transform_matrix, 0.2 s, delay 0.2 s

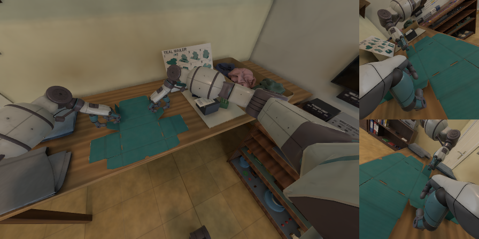R 768 -149 48, 1 4 -100, 5 100 5, 20, tips 22 30 131, 25 87 135, 8 54 93. L 779 150 47, -1 -4 -100, 4 100 -4, 20, tips 24 -30 130, 25 -87 136, 8 -54 93. Base. Camera 215 -33 592, 60 -27 -75, -42 -91 0
right matrix: -0.999 0.052 0.007 0.768 0.053 0.998 0.045 -0.149 -0.004 0.045 -0.999 0.048; gripper: 0.020; thumb: 0.022 0.030 0.131; index: 0.025 0.087 0.135; middle: 0.008 0.054 0.093
left matrix: -0.999 0.038 -0.009 0.779 0.038 0.999 -0.037 0.150 0.008 -0.038 -0.999 0.047; gripper: 0.020; thumb: 0.024 -0.030 0.130; index: 0.025 -0.087 0.136; middle: 0.008 -0.054 0.093
base: 0.000 0.000 0.000

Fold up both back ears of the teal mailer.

right matrix: -0.957 0.290 0.030 0.777 0.291 0.952 0.098 -0.117 0.000 0.102 -0.995 0.062; gripper: 0.012; thumb: 0.025 0.037 0.130; middle: 0.008 0.055 0.093
left matrix: -0.981 -0.196 0.007 0.784 -0.196 0.975 -0.102 0.117 0.013 -0.101 -0.995 0.062; gripper: 0.013; thumb: 0.023 -0.037 0.129; index: 0.025 -0.088 0.135; middle: 0.008 -0.054 0.094
